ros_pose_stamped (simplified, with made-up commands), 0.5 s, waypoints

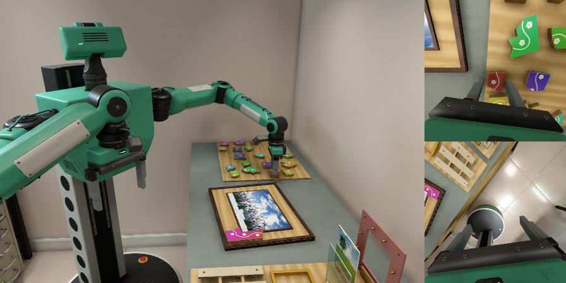R 447 -225 293, 0 -1 -100, 0 -100 1, 110. L 457 573 44, -1 0 -100, -58 82 0, 51. Base. Camera 981 -581 638, -57 75 -35, 80 60 -1
right_pose: {position: {x: 0.4473, y: -0.2246, z: 0.2928}, orientation: {x: 1.000, y: 0.000, z: 0.000, w: 0.004}}
right_gripper: {position: 0.1100}
left_pose: {position: {x: 0.4571, y: 0.5726, z: 0.0443}, orientation: {x: 0.302, y: -0.953, z: -0.002, w: 0.002}}
left_gripper: {position: 0.0512}
base: {forward: 0.0000, left: 0.0000, turn_left: 0.000}

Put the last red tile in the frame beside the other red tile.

right_pose: {position: {x: 0.4474, y: -0.2251, z: 0.2927}, orientation: {x: 1.000, y: 0.000, z: -0.001, w: 0.000}}
left_pose: {position: {x: 0.4588, y: 0.5745, z: 0.0279}, orientation: {x: 0.304, y: -0.953, z: -0.001, w: 0.002}}
base: {forward: 0.0000, left: -0.0002, turn_left: -0.001}
